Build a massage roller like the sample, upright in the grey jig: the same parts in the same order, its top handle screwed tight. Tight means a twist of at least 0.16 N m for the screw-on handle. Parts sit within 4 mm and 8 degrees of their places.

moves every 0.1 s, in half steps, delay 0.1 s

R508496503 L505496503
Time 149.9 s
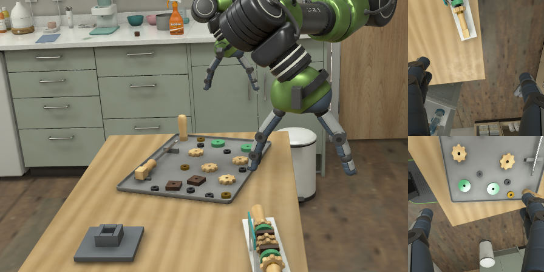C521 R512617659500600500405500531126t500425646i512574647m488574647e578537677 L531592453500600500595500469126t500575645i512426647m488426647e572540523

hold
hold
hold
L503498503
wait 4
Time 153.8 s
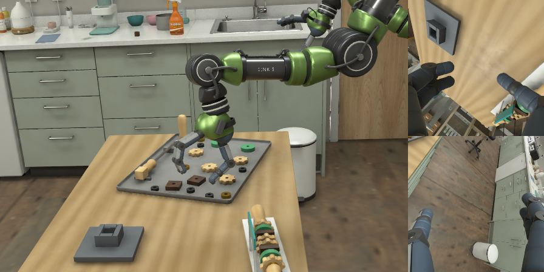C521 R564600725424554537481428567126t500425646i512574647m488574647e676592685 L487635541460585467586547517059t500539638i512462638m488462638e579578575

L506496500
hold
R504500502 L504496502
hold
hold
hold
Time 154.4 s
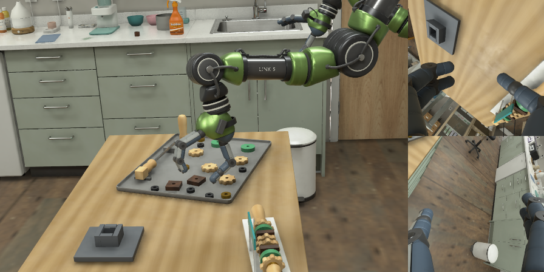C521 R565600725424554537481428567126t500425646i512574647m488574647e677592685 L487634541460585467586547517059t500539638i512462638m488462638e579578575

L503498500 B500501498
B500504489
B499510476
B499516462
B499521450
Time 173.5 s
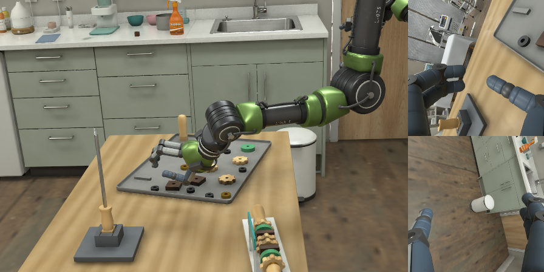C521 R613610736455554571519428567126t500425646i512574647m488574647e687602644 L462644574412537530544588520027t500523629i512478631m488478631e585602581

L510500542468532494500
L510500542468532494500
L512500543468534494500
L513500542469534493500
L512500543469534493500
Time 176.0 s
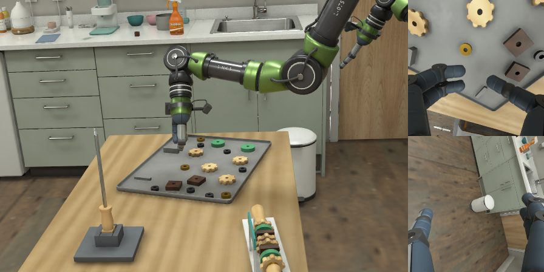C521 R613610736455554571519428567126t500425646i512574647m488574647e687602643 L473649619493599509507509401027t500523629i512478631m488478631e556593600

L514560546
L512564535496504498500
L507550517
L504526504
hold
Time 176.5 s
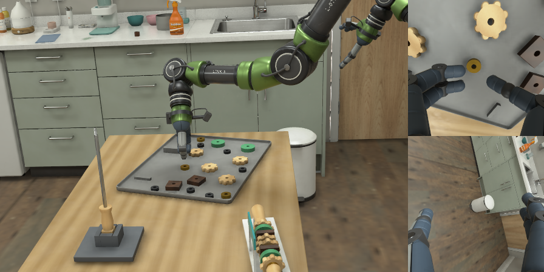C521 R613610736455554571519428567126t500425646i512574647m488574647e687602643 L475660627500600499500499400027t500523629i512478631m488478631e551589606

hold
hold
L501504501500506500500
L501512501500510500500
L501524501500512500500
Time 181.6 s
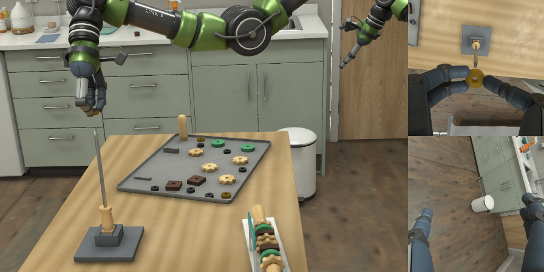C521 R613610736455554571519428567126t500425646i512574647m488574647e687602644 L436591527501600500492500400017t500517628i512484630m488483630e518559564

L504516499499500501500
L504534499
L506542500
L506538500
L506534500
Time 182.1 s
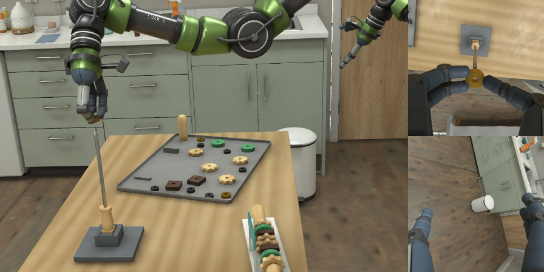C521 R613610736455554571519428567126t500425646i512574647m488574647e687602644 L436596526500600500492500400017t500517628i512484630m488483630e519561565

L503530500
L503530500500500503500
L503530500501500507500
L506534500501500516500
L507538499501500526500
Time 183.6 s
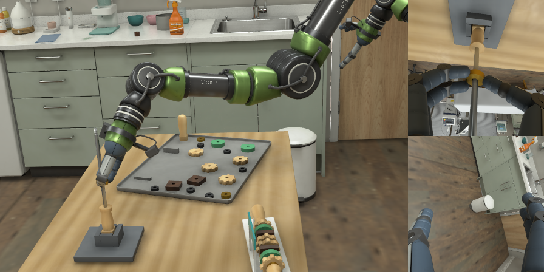C521 R613610736455554571519428567126t500425646i512574647m488574647e687602644 L436633527455589504492500400016t500517628i512484630m488484630e545587568

L504540502t500499500i500501500m500501500
L503520500t500501500i500499500m500499500
Lt500502500i500498500m500498500
Lt500504500i500496500m500496500
Lt500503500i500496500
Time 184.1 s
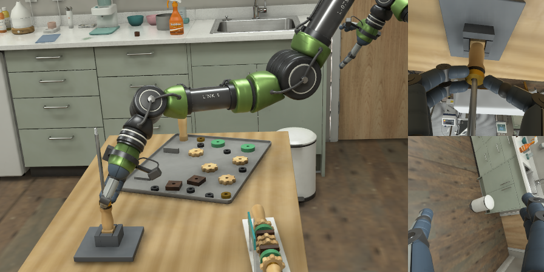C521 R613610736455554571519428567126t500425646i512574647m488574647e687602644 L436643527454589504492500400019t500518628i512483630m488483630e545587568

Lt500503501m500497500
Li500498500m500498500
hold
L507496499
L523488499t500501500
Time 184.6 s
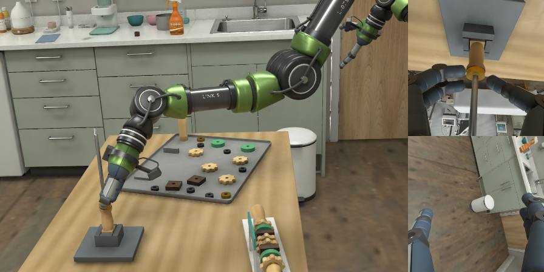C521 R613610736455554571519428567126t500425646i512574647m488574647e687602644 L436643526454589504492500400027t500522629i512478630m488478630e545587568

L544480498
L569480508
L588486521500500497500t500504500i500496500m500496500
L591500545499502490500t500513504i500487504m500487504
L585512569498506483500
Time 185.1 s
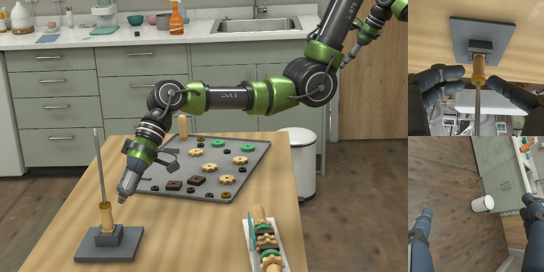C521 R613610736455554571519428567126t500425646i512574647m488574647e687602644 L448640528455589504492500400032t500525629i512476631m488476631e555593571

L577520587497508479500
L574524595497510479500m500497500
L572524599497510479500i500499500
L573524601497508479500
L575524599497508479500
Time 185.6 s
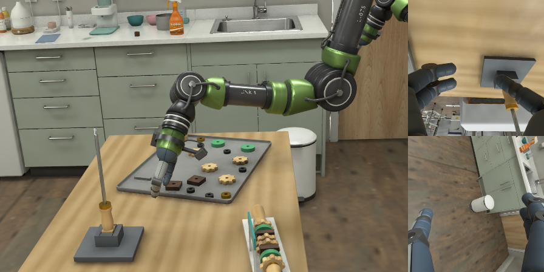C521 R613610736455554571519428567126t500425646i512574647m488574647e687602644 L465645548469595503486499401053t500536633i512466634m488466634e568599578

L575524599497508479500
L575524599497508479500
L574524598497508479500
L572524599497508479500
L572524599497508479500
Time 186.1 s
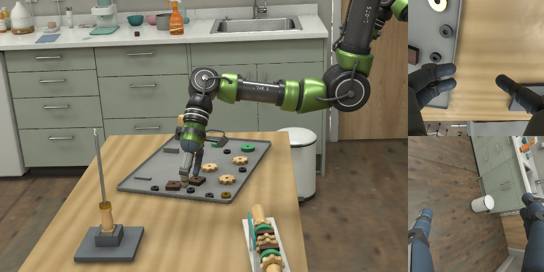C521 R613610736455554571519428567126t500425646i512574647m488574647e687602644 L481651570485599502480499402053t500536633i512466634m488466634e579602584

L574526598497510479500
L572528596497508479500
L571532595499506484500
L567532590
L558530574
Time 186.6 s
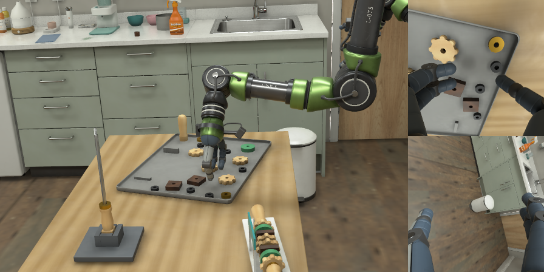C521 R613610736455554571519428567126t500425646i512574647m488574647e687602644 L497657591499600499474499403053t500536633i512466634m488466634e585602586

L544522555
L527514530
hold
hold
hold
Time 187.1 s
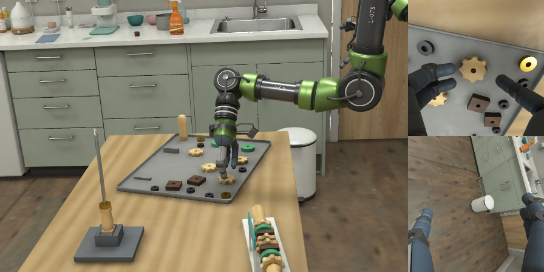C521 R613610736455554571519428567126t500425646i512574647m488574647e687602644 L505661601500600500474500403053t500536633i512466634m488466634e590603586

hold
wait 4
L500514500
L499526501
L500534503500502500500
L501532501t500496497i500504497m500504497
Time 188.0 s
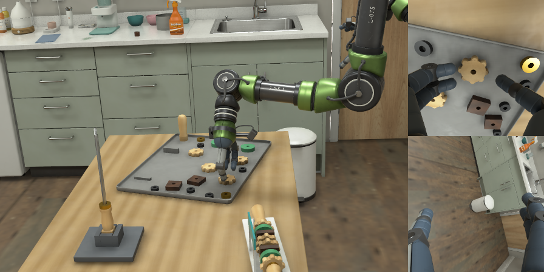C521 R613610736455554571519428567126t500425646i512574647m488574647e687602644 L504663601500600500474500403053t500536633i512466634m488466634e589603586

L503526500t500495497m500505497
L501518499t500496497i500504497
L501510499t500497499i500504499m500503499
L501506499t500496499i500504499m500505499
Lt500495500i500505500m500505500
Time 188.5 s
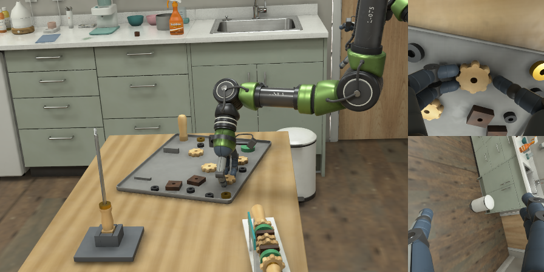C521 R613610736455554571519428567126t500425646i512574647m488574647e687602644 L504669601500600500473500404043t500531630i512470631m488471631e589603586

Lt500499500i500502500m500502500
Lt500498499i500502499m500501499
Lt500495497i500503498m500503498
Lt500493497i500504498m500504498
L503500500
L503488500i500504499m500504499
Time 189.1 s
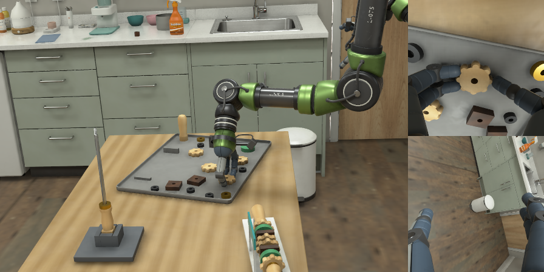C521 R613610736455554571519428567126t500425646i512574647m488574647e687602644 L504669601500600500473500404039t500529628i512473630m488473630e589603586

L501472499
L498446494
L491426487
L476410470500498500500
L462402454500496500500
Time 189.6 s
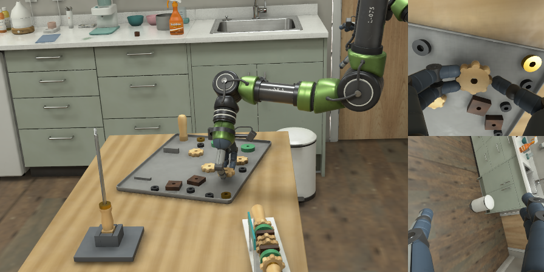C521 R613610736455554571519428567126t500425646i512574647m488574647e687602644 L503660600500600500473500404039t500529628i512473630m488473630e588603586

L446402439500494500500
L436408428500494500500
L434414422499492499500
L432416421499492499500
L431414419
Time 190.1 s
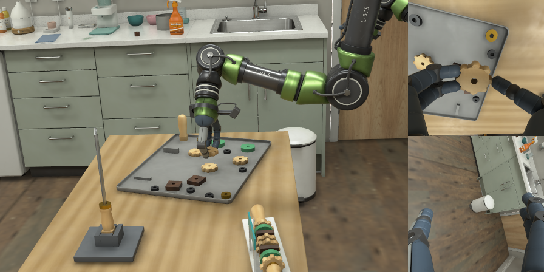C521 R613610736455554571519428567126t500425646i512574647m488574647e687602644 L492641588500600501477501403039t500529628i512473630m488473630e579602587

L431414419499494501500
L432414421499492501500
L432416421499492501500
L432416421500492500500
L432414421500494500500
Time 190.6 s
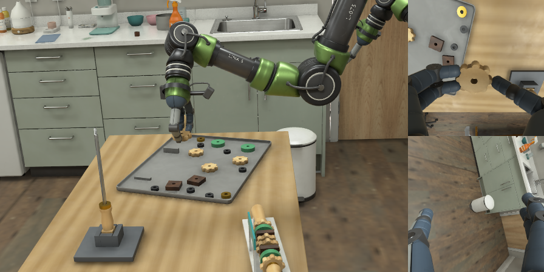C521 R613610736455554571519428567126t500425646i512574647m488574647e687602644 L476623570500600500482500402039t500529628i512473630m488473630e560596585

L432414421499494501500
L432414421499494501500
L432416421499492501500
L431418419499492501500
L427430415499492501500
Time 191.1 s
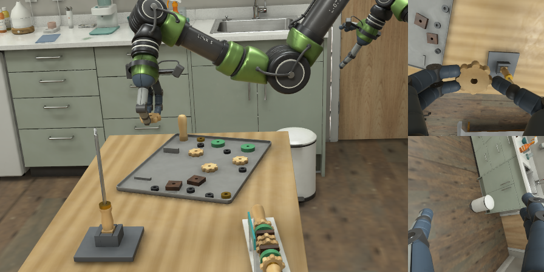C521 R613610736455554571519428567126t500425646i512574647m488574647e687602644 L460604553500600500488500401039t500529628i512473630m488473630e540585578

L423444410
L420466408
L422486409
L436500425
L454506445
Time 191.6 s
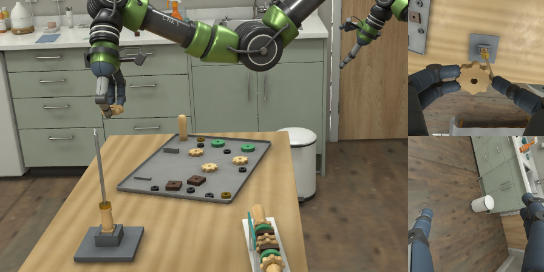C521 R613610736455554571519428567126t500425646i512574647m488574647e687602643 L443594533501600500491500400039t500529628i512473630m488473630e523568568

L476506470
hold
hold
hold
hold
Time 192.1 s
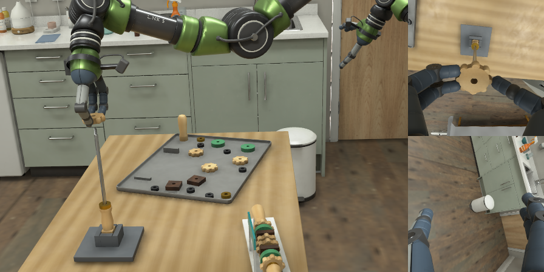C521 R613610736455554571519428567126t500425646i512574647m488574647e687602644 L436595526500600500491500400039t500529628i512473630m488473630e519561564

hold
hold
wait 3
L506510500t500495499i500505498m500505498
L506522500
L506532500
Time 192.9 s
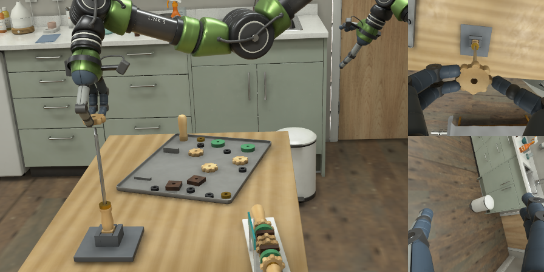C521 R613610736455554571519428567126t500425646i512574647m488574647e687602644 L436597526500600500491500400039t500529629i512473630m488473630e520562565

L503532500
L503532500
L503532500501498501500
L504532499502498509500
L504534499502500517500
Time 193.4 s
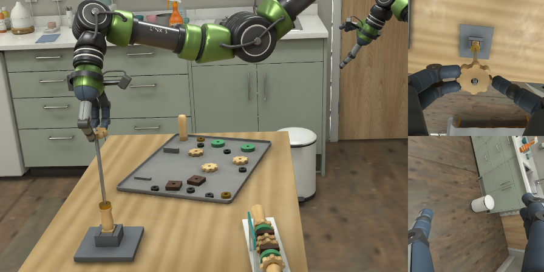C521 R613610736455554571519428567126t500425646i512574647m488574647e687602644 L436604526499600500492500400039t500529629i512473630m488473630e521563565

L506540498502500530500
L507548499502500538500
L507554499504500544500
L506556500503500546500
L506564500504500544500
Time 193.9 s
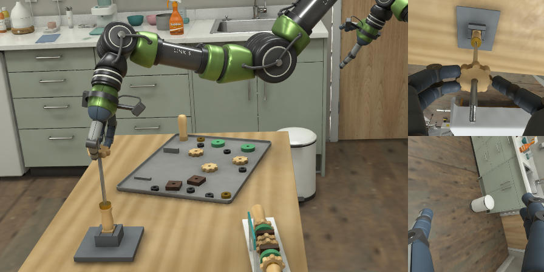C521 R613610736455554571519428567126t500425646i512574647m488574647e687602644 L436615526475597502492500400039t500529629i512473630m488473630e531576566

L506574500503500540500
L504594499503500527500
L503602500
L503594500
L504576502t500495499i500504499m500502500
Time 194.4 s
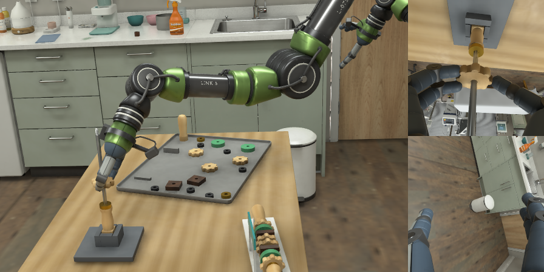C521 R613610736455554571519428567126t500425646i512574647m488574647e687602644 L436633526455589504491500400038t500529629i512473630m488475629e544587568

L503544500t500498500i500501500m500501500
L503520500t500501500i500499500m500499500
L503504500t500502500i500498500m500498500
Lt500504501i500497500m500496500
Lt500504503i500496502m500495501
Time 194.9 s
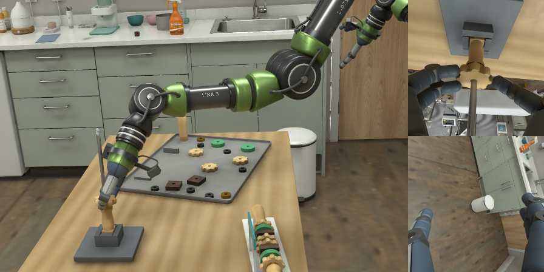C521 R613610736455554571519428567126t500425646i512574647m488574647e687602644 L436642526455589504492500400041t500531629i512471630m488473629e545587568

Lt500504503i500495503m500494504
Lm500495504
Li500498502
L507496499
L524486497
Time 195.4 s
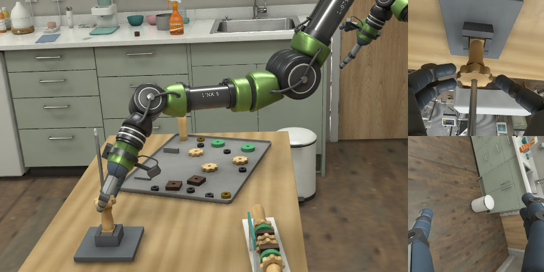C521 R613610736455554571519428567126t500425646i512574647m488574647e687602644 L436642526455589504492500400052t500535632i512466634m488466633e545587568

L547478498
L573480516
L589488536499502499500t500496497i500504497m500504497
L585500569499506493500t500488497i500512497m500512497
L572508593497512487500
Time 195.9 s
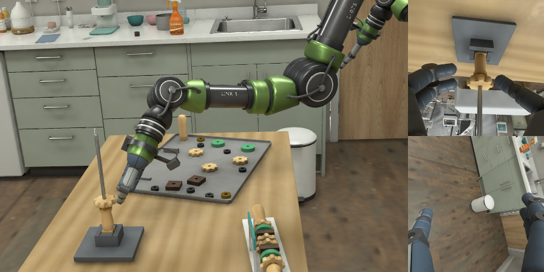C521 R613610736455554571519428567126t500425646i512574647m488574647e687602644 L448639530455589504491500400047t500533631i512468632m488468632e555593571

L560514613497514484500t500494499i500506499m500506499
L558518620497514484500t500495500i500506500m500505500
L558520622497512484500t500497499i500502499m500502499
L558518622495512486500t500497500i500503500m500503500
L557518621495512486500t500498499i500502499m500502499
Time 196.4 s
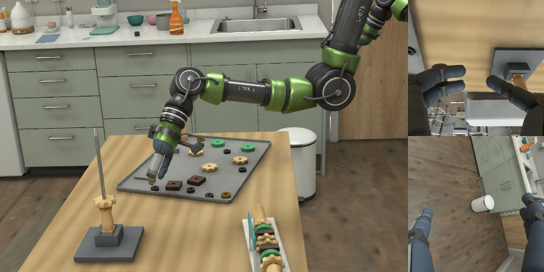C521 R613610736455554571519428567126t500425646i512574647m488574647e687602644 L462643555466594505482498402026t500522629i512479631m488479630e569599580

L557516621498512486500t500500501i500501500m500500501
L557516621498512486500m500501500
L557518621498512486500
L555518622498514486500
L555518622498514486500t500499499
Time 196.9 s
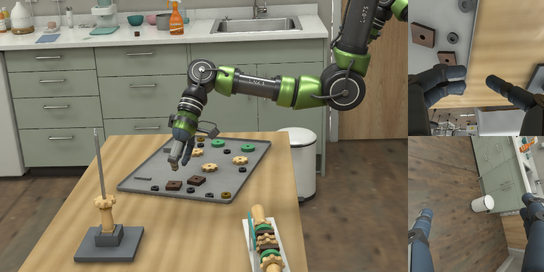C521 R613610736455554571519428567126t500425646i512574647m488574647e687602644 L474647582476597504473497404025t500522630i512480631m488480630e577601586

L555518622498512486500
L557518621497512484500
L557518621497512484500
L557518621498512486500
L557518621498512486500
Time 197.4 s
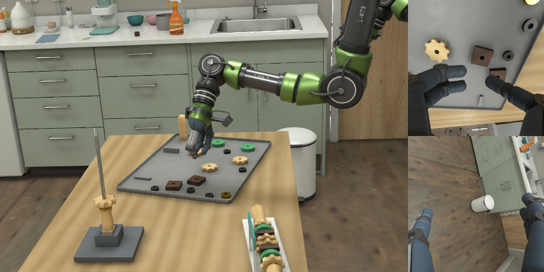C521 R613610736455554571519428567126t500425646i512574647m488574647e687602644 L487651609487599502463498407024t500521629i512480631m488480630e580602590

L555518622498512486500
L554520621497514484500
L554522621497514484500
L554526618498510489500
L553530614
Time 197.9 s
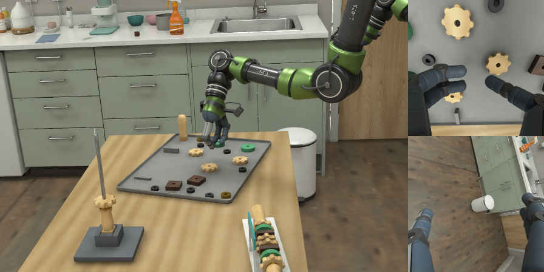C521 R613610736455554571519428567126t500425646i512574647m488574647e687602644 L499656636498600500454499411024t500521629i512480631m488480630e577600597

L546528593
L534522569
L522514540501500499500
hold
hold
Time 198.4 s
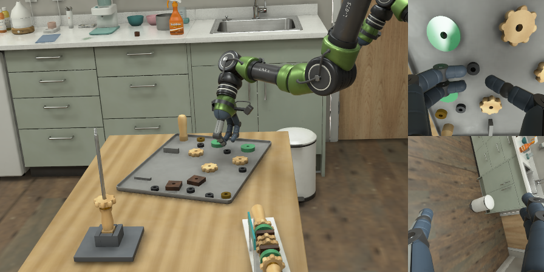C521 R613610736455554571519428567126t500425646i512574647m488574647e687602643 L507661653500600499453499412024t500521629i512480631m488480630e574598605

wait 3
L500498497
hold
hold
L499516499
L499532499
L500542500
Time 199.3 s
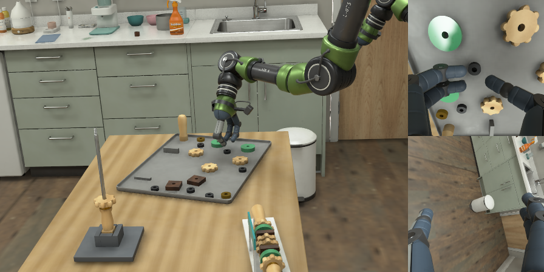C521 R613610736455554571519428567126t500425646i512574647m488574647e687602643 L507662653500600500453500412024t500521629i512480631m488480630e574598606

L500540500500502500500t500496500i500504500m500504500
L500528500i500505500m500505500
L500514500t500496500i500505500m500505500
Lt500496501i500505500m500505500
L501504499t500496501i500505500m500505500
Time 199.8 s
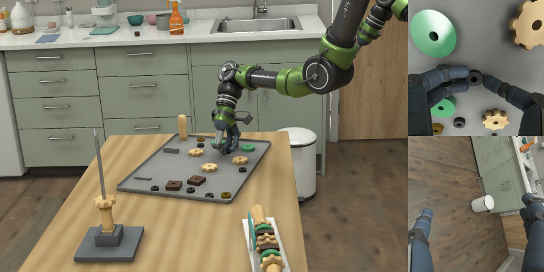C521 R613610736455554571519428567126t500425646i512574647m488574647e687602643 L506669653500600500453500412015t500517629i512484631m488484630e573597607

Lt500501501i500501500m500501500
Lt500499499i500501499m500501499
Li500502498
Lt500498500m500502499
Lt500498500
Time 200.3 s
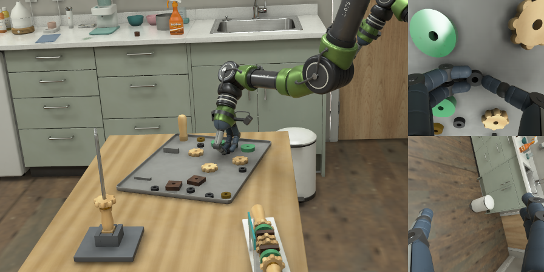C521 R613610736455554571519428567126t500425646i512574647m488574647e687602644 L506669653500600500453500412013t500516628i512486630m488486630e573597607

L501500499
L501490499
L501476499
L500452494
L495432486
L485418465500498500500
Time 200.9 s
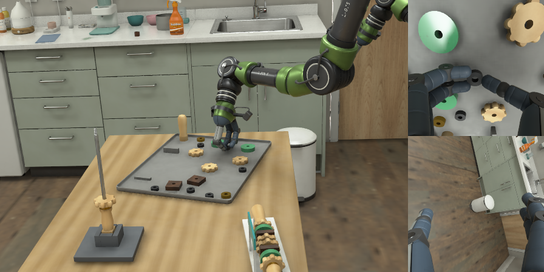C521 R613610736455554571519428567126t500425646i512574647m488574647e687602644 L506664652500600500452500412013t500516629i512485630m488486631e574598606

L471414443500494500500
L461420423500492500500
L451428409500488500500
L448434402500488500500
L446436401500488500500
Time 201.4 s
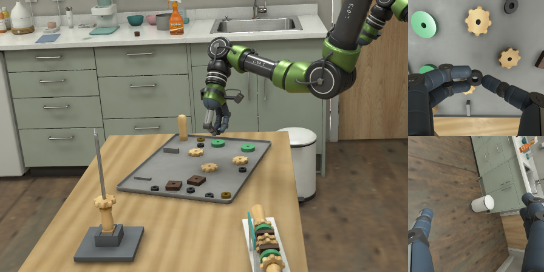C521 R613610736455554571519428567126t500425646i512574647m488574647e687602643 L498647638500600501457500410013t500516629i512485630m488486631e574599601

L449438401500490500500
L449438401499490499500
L449438401497490500500
L446438401499490501500
L446438401499490501500
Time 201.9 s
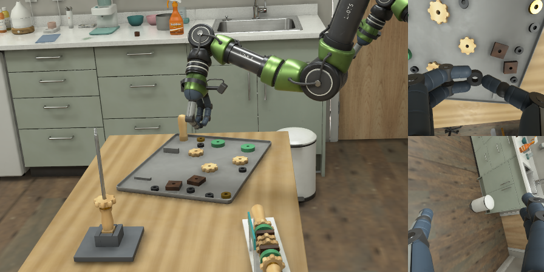C521 R613610736455554571519428567126t500425646i512574647m488574647e687602643 L486633616501600501465501406013t500516629i512485630m488486631e569598597

L448438399499488501500
L449436401499488501500
L449436401499488501500
L448436402500490500500
L448438402500490500500
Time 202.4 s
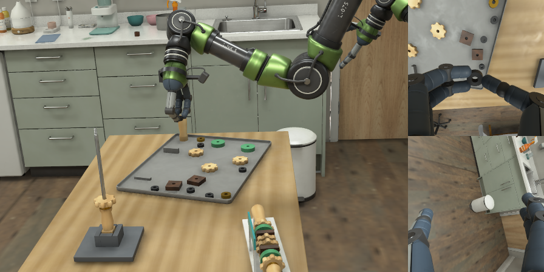C521 R613610736455554571519428567126t500425646i512574647m488574647e687602643 L474620595500600501473501404013t500516629i512485630m488486631e559595593

L449438401500490500500
L449438401499490501500
L449436401499490501500
L449436401499490501500
L449436401499490501500
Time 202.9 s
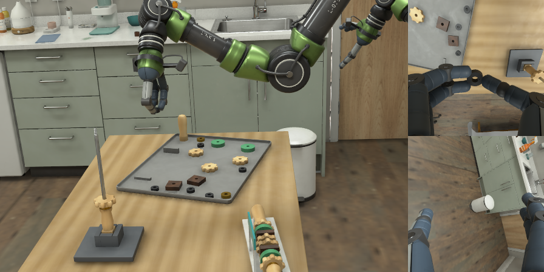C521 R613610736455554571519428567126t500425646i512574647m488574647e687602643 L462606573500600501480501402013t500516629i512485630m488486631e545588587

L449436401499488501500
L449438401499486501500
L448442399500486500500
L447454395500490500500
L444466392499494501500
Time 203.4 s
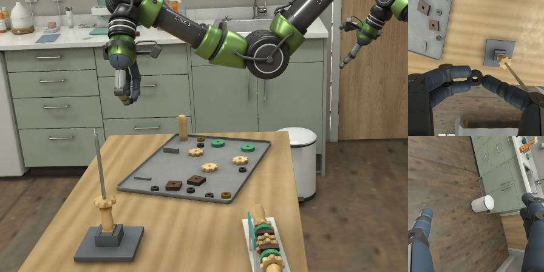C521 R613610736455554571519428567126t500425646i512574647m488574647e687602643 L449594551500600501490501401013t500516629i512485630m488486631e530577577

L445484393
L446496398t500497499i500501500
L458506417
L470508439
L486506467
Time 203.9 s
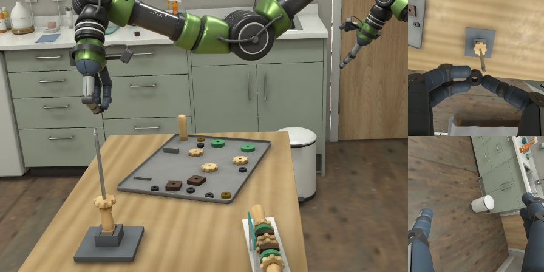C521 R613610736455554571519428567126t500425646i512574647m488574647e687602643 L438592529501600501492501400012t500515629i512485631m488486631e520562566

hold
hold
L503498500
hold
L503502500
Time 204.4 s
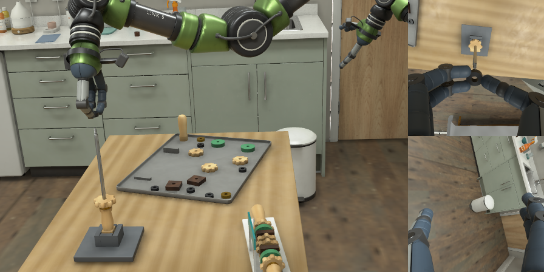C521 R613610736455554571519428567126t500425646i512574647m488574647e687602644 L436592526500600500492500400012t500515629i512485631m488486631e518560564

L503516500
L503532500
L503538500
L504536502
L503534500
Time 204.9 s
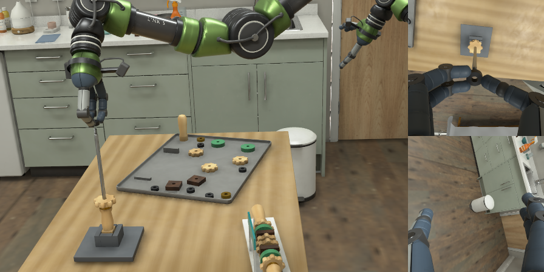C521 R613610736455554571519428567126t500425646i512574647m488574647e687602644 L436598526500600500492500400012t500515629i512485631m488486631e519561564

L503532500
L503532500501500504500
L504530499501500510500
L506538500501500523500
L507546499501500534500
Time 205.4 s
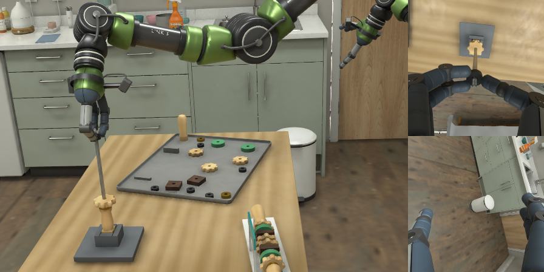C521 R613610736455554571519428567126t500425646i512574647m488574647e687602644 L436606526497600501491500400012t500515629i512485631m488486631e521564565

L507554499503500543500
L507556499503500546500
L506560500504500547500
L506568500504500544500
L506582500504500531500
